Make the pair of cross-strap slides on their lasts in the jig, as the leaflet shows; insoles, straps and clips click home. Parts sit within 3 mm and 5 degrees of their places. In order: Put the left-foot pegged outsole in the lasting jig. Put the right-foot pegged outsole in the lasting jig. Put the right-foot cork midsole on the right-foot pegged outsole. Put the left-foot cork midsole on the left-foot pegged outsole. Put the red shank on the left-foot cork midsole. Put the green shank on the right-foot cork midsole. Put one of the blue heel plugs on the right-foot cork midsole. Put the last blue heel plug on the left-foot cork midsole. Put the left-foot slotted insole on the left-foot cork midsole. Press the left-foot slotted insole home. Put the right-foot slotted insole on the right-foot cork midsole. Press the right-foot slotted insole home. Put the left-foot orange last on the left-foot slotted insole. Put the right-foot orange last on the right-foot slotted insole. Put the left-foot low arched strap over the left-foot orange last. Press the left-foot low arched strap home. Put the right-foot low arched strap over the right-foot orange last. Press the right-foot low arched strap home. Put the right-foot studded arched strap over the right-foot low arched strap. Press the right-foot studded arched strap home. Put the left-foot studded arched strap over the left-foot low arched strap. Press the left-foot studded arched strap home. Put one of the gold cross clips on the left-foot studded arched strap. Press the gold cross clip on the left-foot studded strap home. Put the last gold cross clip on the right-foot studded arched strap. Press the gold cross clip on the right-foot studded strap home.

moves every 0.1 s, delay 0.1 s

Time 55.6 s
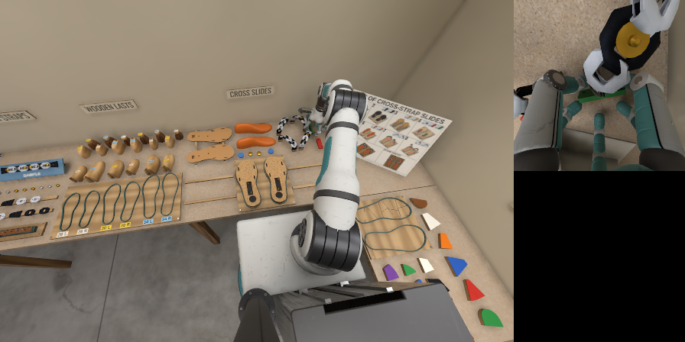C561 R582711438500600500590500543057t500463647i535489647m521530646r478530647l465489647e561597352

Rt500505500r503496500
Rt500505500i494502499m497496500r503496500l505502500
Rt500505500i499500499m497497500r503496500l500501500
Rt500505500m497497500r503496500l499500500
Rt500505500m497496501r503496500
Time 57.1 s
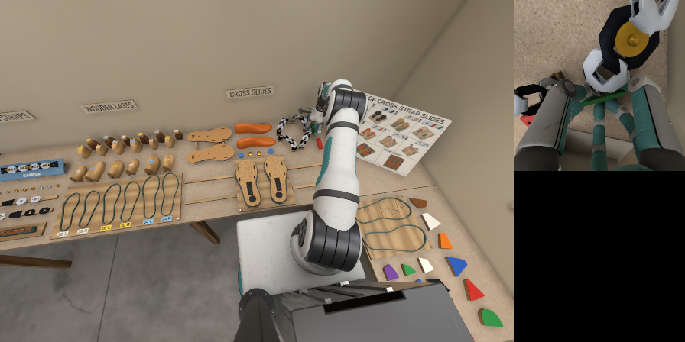C561 R582711438500600500590500543020t500479646i531489647m510515647r491512647l467490647e561597352

Rm497494499r503496500
Rm497493499r504495499
R499500498m496493499r501499499
Rt500502500i497502499m498495497r503497498l504501499
Rt500502499
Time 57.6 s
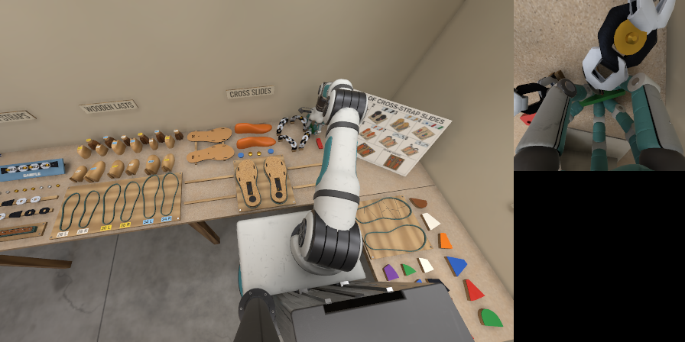C561 R583711438500600500590499543014t500479646i531489647m507512649r494508647l467490647e561597352

hold
hold
Rl502500499
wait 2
R500499499
hold
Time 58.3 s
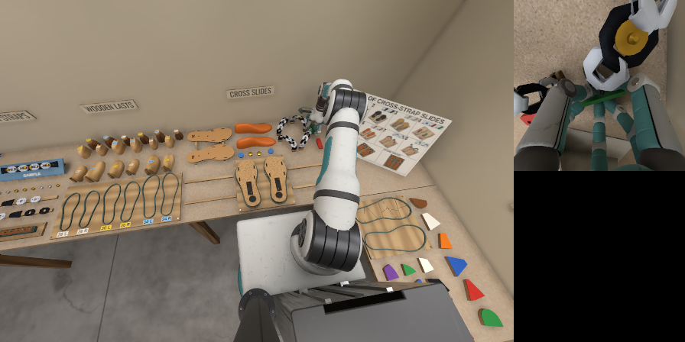C561 R583711438500600500590500543013t500480646i531489647m507513648r495507647l469491646e561597352

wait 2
Ri499502499m499497499r501499499l501500500
Rt500501500i500501500m500499500r500499500l501500500
Rt500499500i501500500m500501500r500501500l499500500
Rm501501500r499501500
Rt500498500i502499500m501501500l499499500
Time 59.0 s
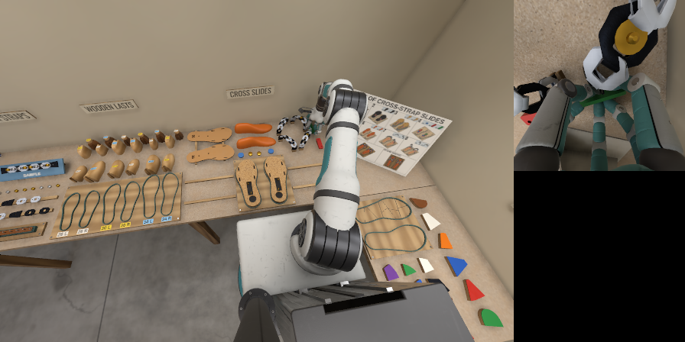C561 R583711438500600500590500543014t500480646i531489647m507513648r495507647l468491647e561597352

Rt500498500m501501500r499502500l498499500
Rt500496500i504498500m503504500r497504500l496498500
Rt500492500i507498500m508509499r492511500l493497500
Rt500489500i510498500m512514498r489515500l490496500
Rt500489500i510498500m512514499r488516500l490496500
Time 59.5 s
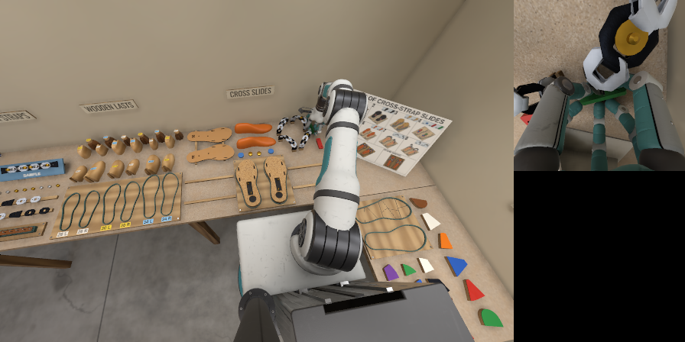C561 R583711438500600500590500543023t500474646i535487647m510517647r492511646l464489647e561597352

Ri506499500m508509500r490514500l494498500
Ri502500500l498499500
Ri499500500l501500500
Ri498501500l502501500
Ri497501500l503501500
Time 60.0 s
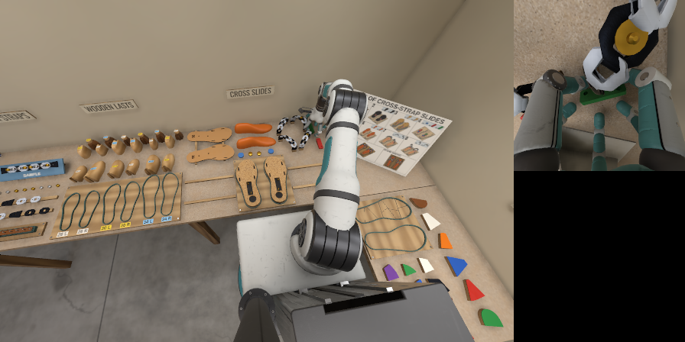C561 R583711438500600500590500543056t500464646i544486647m522529646r479529646l456486647e561597352

Ri497501500l503501500
R499498499i497501500l503501500
R499496498i497501500l503501500
R499493498i497501500l503501500
R500488499i497501500l503501500
R500486499i497501500l503501500
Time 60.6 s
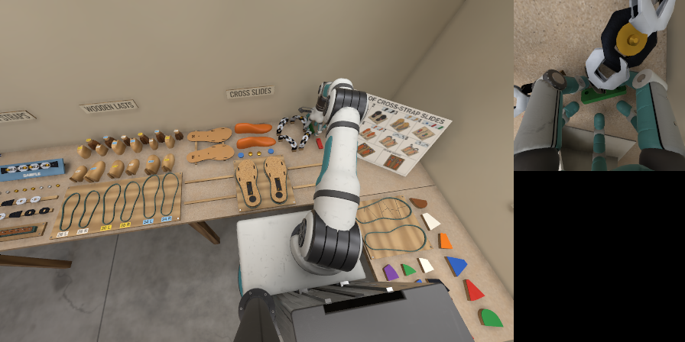C561 R582710437500600500590500543057t500464646i539487647m522529646r478530646l461487647e561596351

R500489499i497501500l503501500
R500493499l503501500
hold
hold
hold
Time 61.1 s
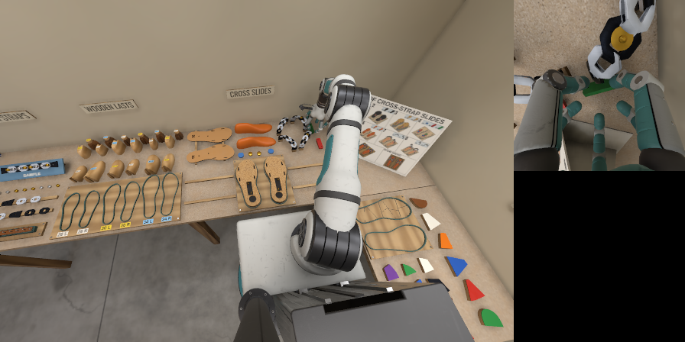C561 R582705438500600500590500543057t500464646i535489647m522529646r478530646l465489647e561593351

R500495499
R499489498
R498480497
R496473495
R491469488
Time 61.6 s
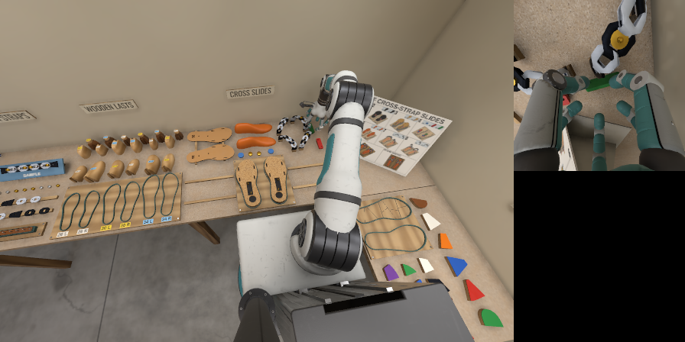C561 R582699437500600500590500543057t500464646i535489647m522529646r478530646l465489646e560589350

R485470483500500501500
R485477483
R490486488
R496494494
R499498498
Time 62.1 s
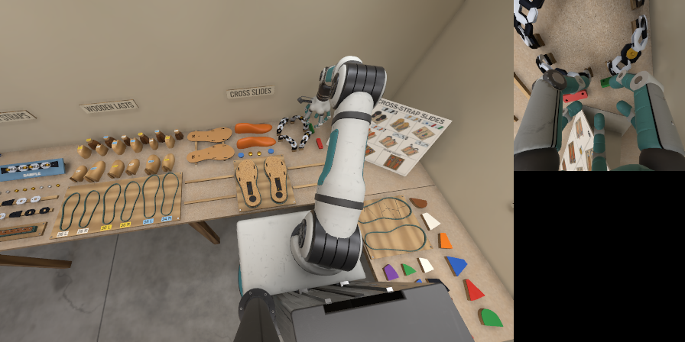C561 R576688431500600500590500543057t500464646i535489647m522529646r478530646l465489646e557574344

hold
hold
Ri501500500l499500500
Rt500492503i511497503m504506503r496506503l489496503
Rt500475505i531490505m514520505r486520505l469490505
Rt500462503i556482496m525534502r475534502l444482496
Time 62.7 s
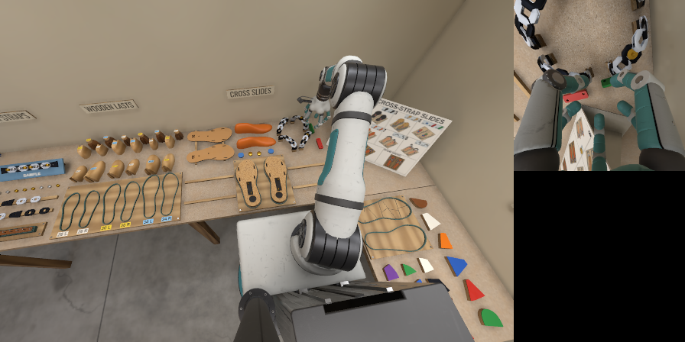C561 R576688430499600500590501543064t500459648i540487648m524532648r476533648l460487648e557574344

Rt500458498i559481486m526536498r474536498l441481486
Rm519526495r481526495
Rt500483496
Ri512496491l488496491
Ri510496491l490497492
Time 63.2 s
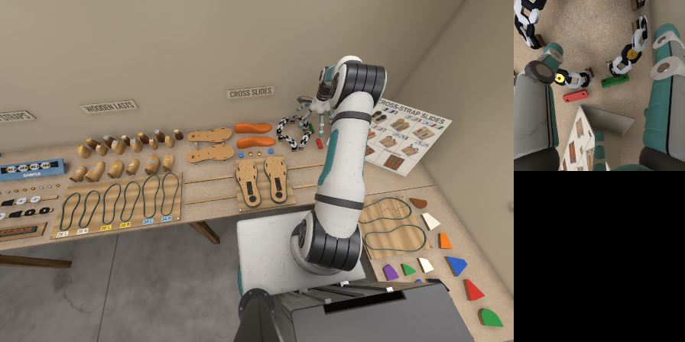C561 R576688430499600500590501543158t500412647i603467637m552571647r448572647l397467637e557574344

Ri508497493l492497493
Ri504499497l496499497
Ri496502504l505501504
Ri484505512l515505511
Ri477507515l523507515
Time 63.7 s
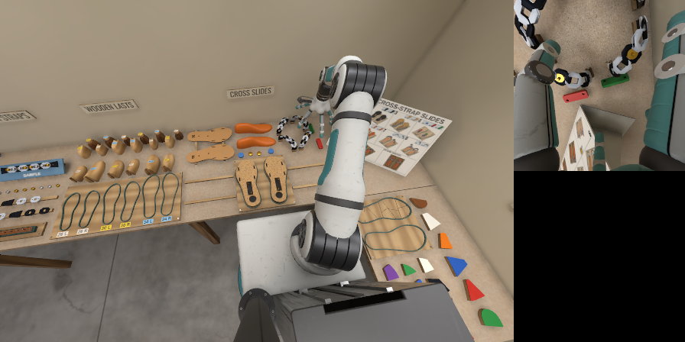C561 R576688430499600500590501543158t500410646i610465632m553572647r447573646l391464632e557574344

Ri479507512l521507512
hold
hold
hold
hold
Ri500499500l499500500
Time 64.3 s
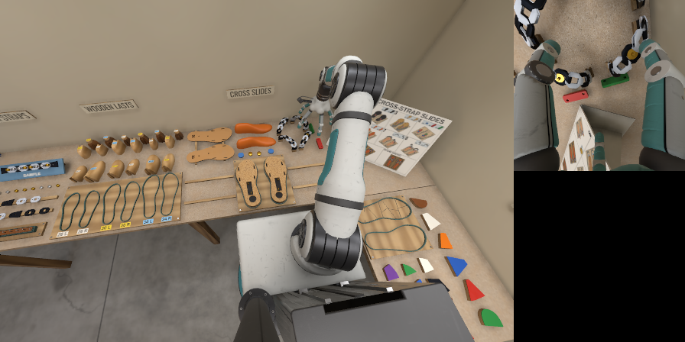C561 R576688430499600500590501543158t500410646i586472646m553572647r447573646l414472646e557574344

Ri507497497l492498497
Ri516494491l484495491
Ri522493486l482494490
Ri518494488l481493486
Ri513496490l488496491
Rl493498494
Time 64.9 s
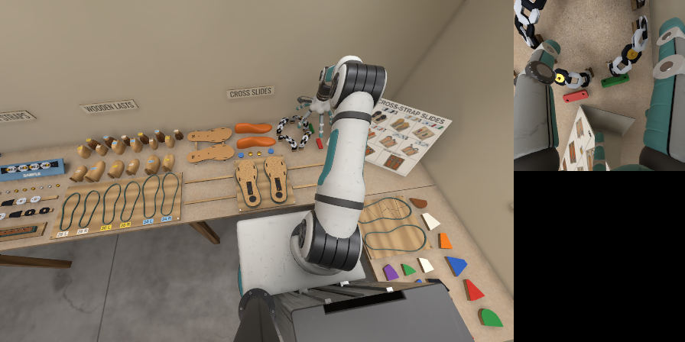C561 R576688430499600500590501543158t500410646i609464633m553572647r447573646l393465634e557574344

Rl494498494
Ri502500498l497499497
Ri501500499l499500499
Ri496502503l505502504
Ri486504510l514504510
Ri479507513l521507513
